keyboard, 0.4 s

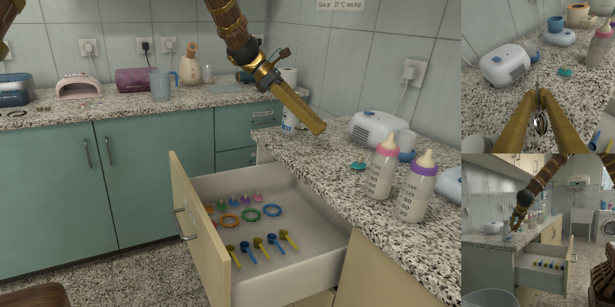R 264 324 836, 72 64 -27, -35 0 -94, 4. Camera 647, 0 45 89, 100 -1 0

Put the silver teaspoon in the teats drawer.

> a2 r4 x4
